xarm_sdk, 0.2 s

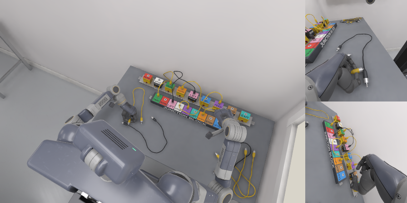R 523 -288 225, 23 -14 -96, 76 64 9, 10, tips 17 29 106, 17 65 108, 6 43 75, -10 40 66, -22 39 60. L 385 208 -3, -48 -12 -87, -25 97 0, 2, tips 17 -34 106, 18 -58 108, 7 -45 63, -10 -43 56, -22 -42 50. Base. Camera -14 -200 1236, 42 24 -87, 45 -89 -3
right.set_servo_cartesian([522.7, -287.5, 225.3, 174.6, 14.9, 128.9])
right.set_gripper_position(89)
right.move_thumb(17.4, 29.2, 106.3)
right.move_index(17.4, 65.2, 107.8)
right.move_middle(6.3, 43.3, 74.5)
right.move_ring(-10.0, 40.4, 66.1)
right.move_little(-21.6, 38.9, 59.8)
left.set_servo_cartesian([384.9, 207.6, -3.1, 179.8, -29.8, -165.7])
left.set_gripper_position(22)
left.move_thumb(16.9, -34.1, 106.0)
left.move_index(18.3, -58.1, 107.9)
left.move_middle(6.6, -45.1, 62.6)
left.move_ring(-9.7, -42.9, 55.8)
left.move_little(-21.9, -41.7, 50.5)
base.move(0.0, 0.0, 0.0)

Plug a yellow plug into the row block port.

right.set_servo_cartesian([522.9, -287.4, 225.3, 174.6, 14.9, 128.9])
right.set_gripper_position(87)
right.move_thumb(17.3, 29.1, 106.8)
right.move_index(17.2, 65.3, 107.9)
right.move_middle(6.3, 43.4, 74.7)
right.move_ring(-10.0, 40.6, 65.9)
right.move_little(-21.4, 38.9, 59.8)
left.set_servo_cartesian([384.7, 208.3, -1.6, 179.8, -29.9, -165.6])
left.set_gripper_position(0)
left.move_thumb(19.9, -51.1, 97.0)
left.move_index(22.3, -41.1, 97.9)
left.move_middle(6.6, -45.2, 62.5)
left.move_ring(-9.8, -43.1, 55.7)
left.move_little(-21.6, -41.7, 50.4)
base.move(-0.2, 0.0, 0.0)
